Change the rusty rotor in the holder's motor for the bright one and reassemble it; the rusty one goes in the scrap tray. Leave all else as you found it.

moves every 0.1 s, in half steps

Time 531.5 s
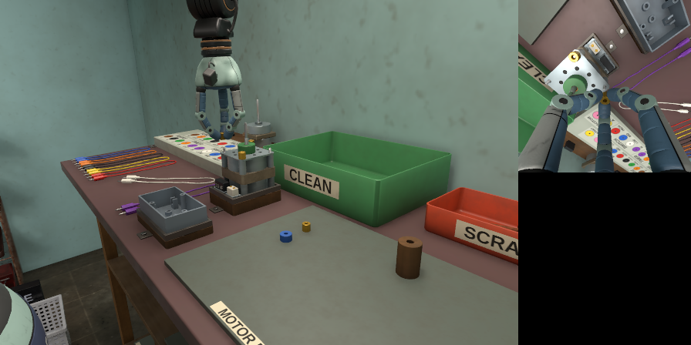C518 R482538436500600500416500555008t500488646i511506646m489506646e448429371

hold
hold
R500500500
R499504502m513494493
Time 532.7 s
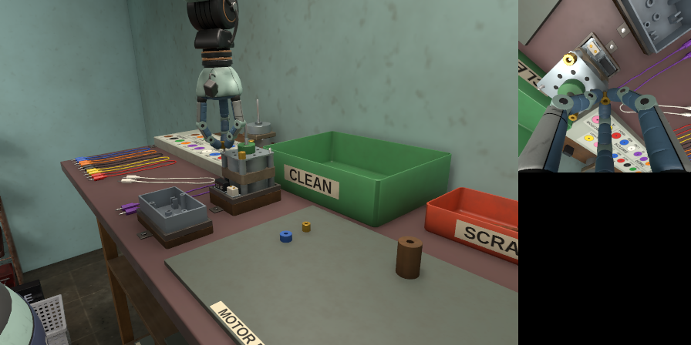C518 R481543436500600500416500555008t500489646i511506646m490506646e449430373

R500512500
R500500500
hold
hold
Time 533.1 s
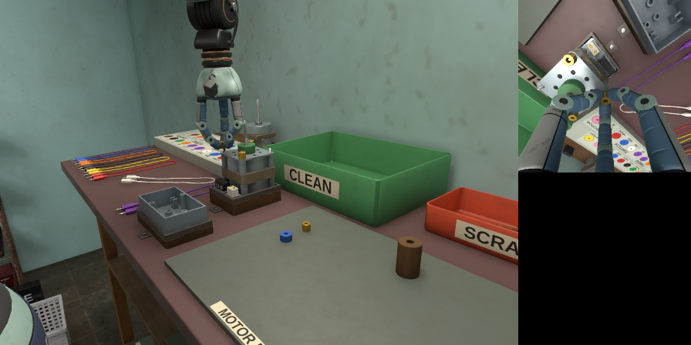C518 R481543436500600500416500555008t500489646i511506647m490507646e449430373

hold
hold
R502500501
hold
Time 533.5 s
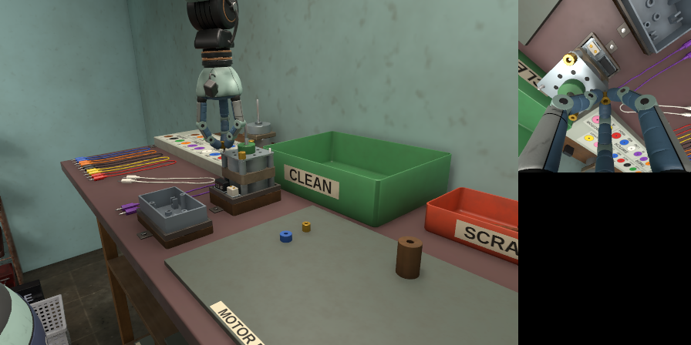C518 R482542436500600500416500555008t500489646i511506647m490507646e449430373

R503502499
R504502500t500506497i490495495m509494495
R503504499t500505497i491496495
R500506500
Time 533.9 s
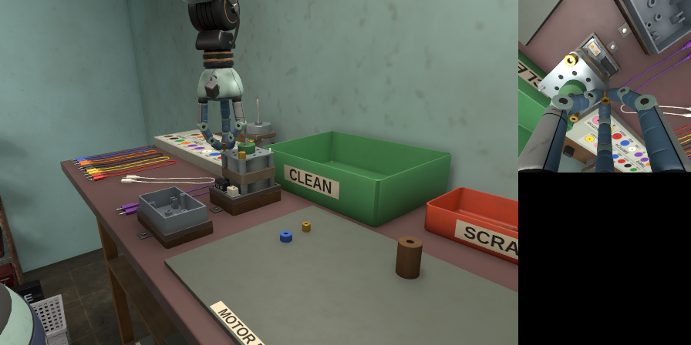C518 R482543436500600500416500555009t500488646i511506646m489506647e449430373

R500506500m509495495
R500506500
R502504501
R502506501
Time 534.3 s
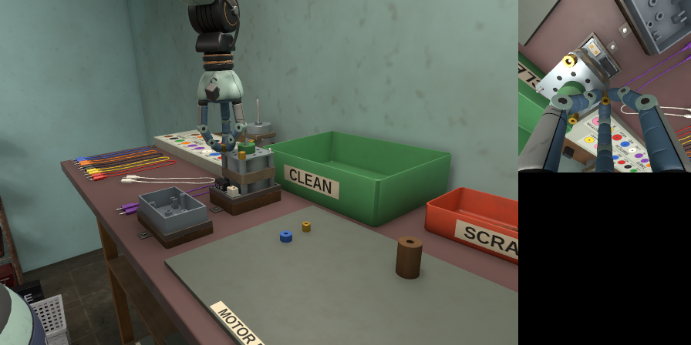C518 R482544436500600500416500555009t500488646i512506646m490506646e450431373

R502508501t500507497i489495494m510495495
R500500500t500508496i487494493m511494494
Ri486494493
Rm512493493
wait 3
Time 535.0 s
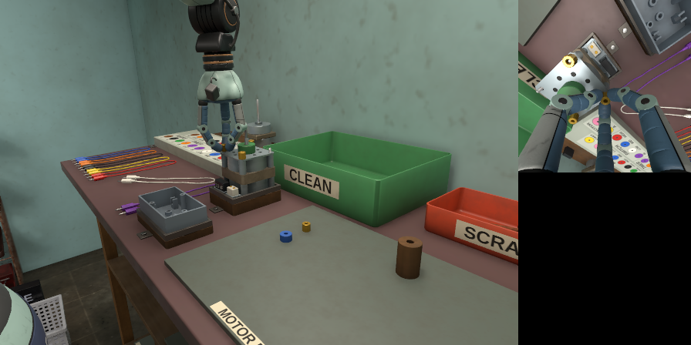C518 R482544436500600500416500555008t500489646i511506646m490506646e450431373

R500500500501550498500
R500500500501598498500
R500502500500616500500
R500502500502618496500
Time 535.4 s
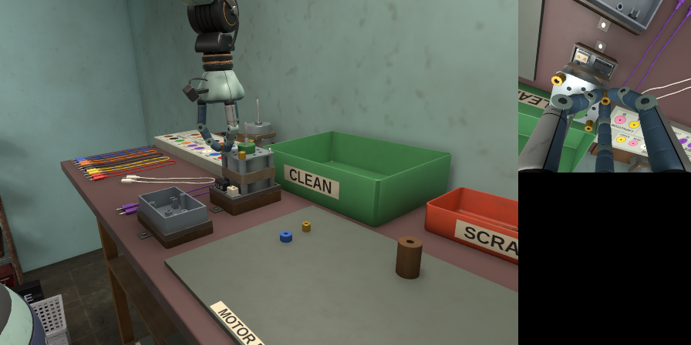C518 R482544436500600500459500591008t500488646i511506646m490506646e450431373

R497500501504608482500
R495500502503596469500
R497502503506592472500
R497502501511600485500
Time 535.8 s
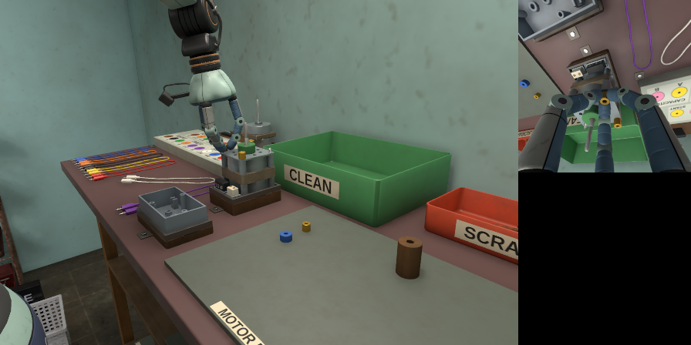C518 R481544436516599498533497594008t500488646i511506646m490506646e445429374

R500500500516600494500
R502502501517600496500
R499502502519602497500
R499500502519604495500
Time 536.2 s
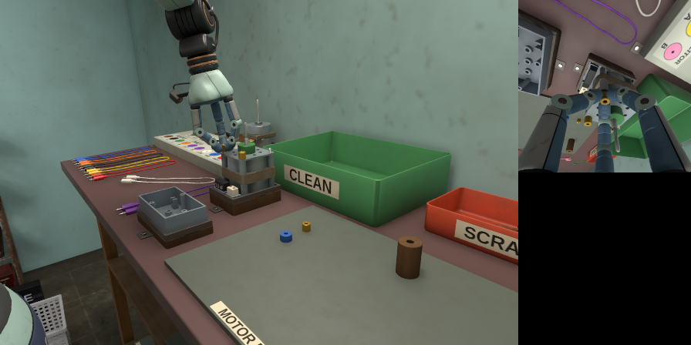C518 R481544436517599497588486545008t500488646i511506646m489506647e445429374

R502500501518604495500
R502502501517602496500
R501502503519602497500
R501500503519602495500
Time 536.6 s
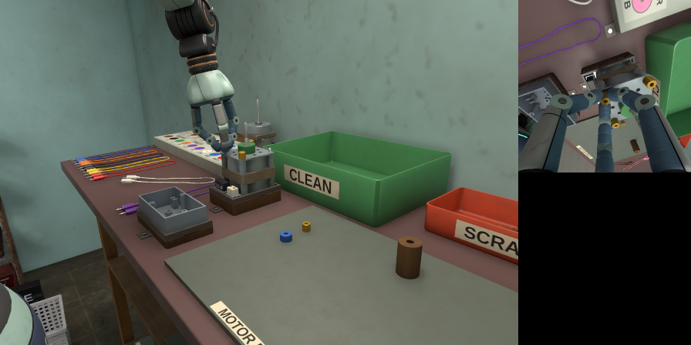C518 R481544436517599497594483470008t500489645i511506646m489506647e445430374

R501500503519604495500
R501502503519602495500
R502502501519602495500
R502500501517602496500
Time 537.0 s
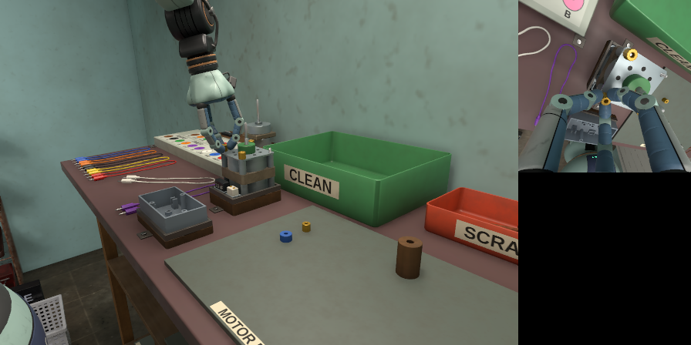C518 R481544436517598498546490412008t500489645i511506646m490507646e445429374

R502500501514588497500
R501500503512564499500t500507497i487495493m511493494
R502500501506532496500t500503499i494498498m505497498
R502498501501506494500t500499500i501500500m499500500
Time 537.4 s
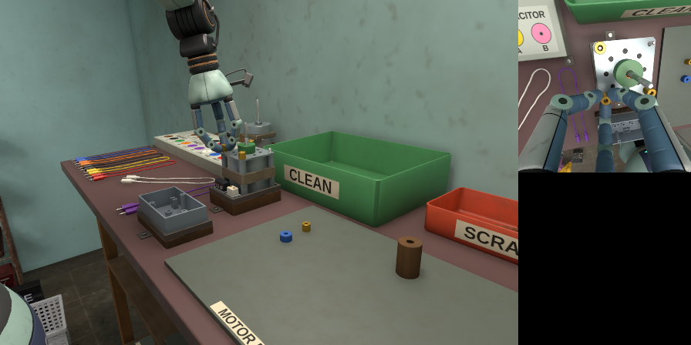C518 R481544436517598497499497400009t500489646i512506647m490507646e445430374

R500498500491464490500t500497500i502501500m498501500
R500500500479422489500t500495500i504502500m496502500
R500502500473398492500t500492500i506504499m494504499
R500502500470388500500m494504500
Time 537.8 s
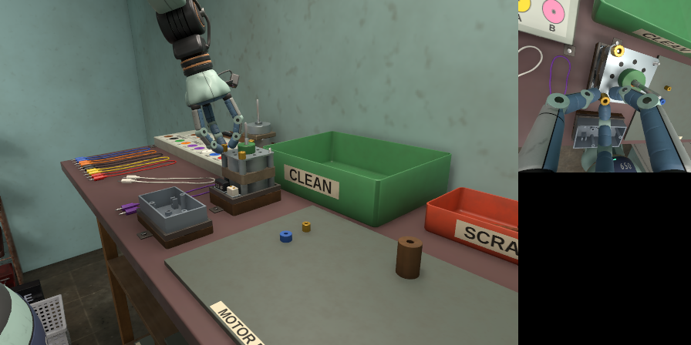C518 R482544436526597496544484412018t500483646i515508647m485509647e443429375

R498500499470386504500i503503500m496502500
R498500499469386506500
R500500500467384505500t500500501
R500500500469388506500t500500501
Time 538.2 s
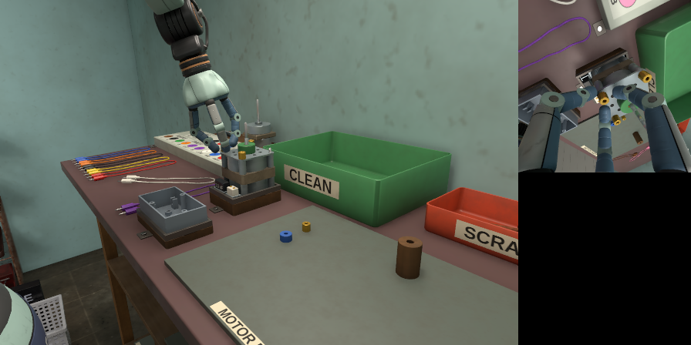C518 R481544436527596496594473481026t500479646i518511647m481511647e443429375

R500500500469388506500
R500500500467386505500
R500500500467388505500
R500500500466386507500
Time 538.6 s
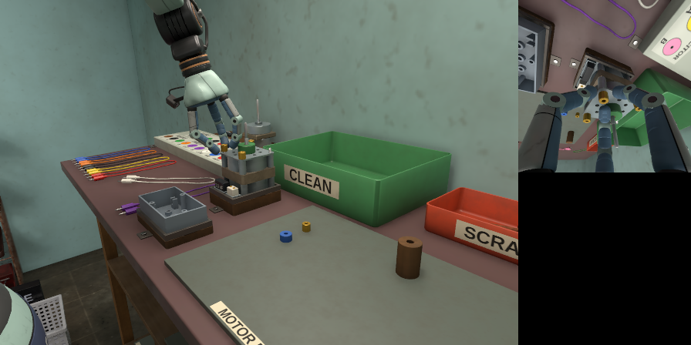C518 R481544436527596495575482563026t500479647i518511647m481511647e443429375

R500500500468386508500
R502500501469388506500
R500500500469386506500
R500500500469386506500
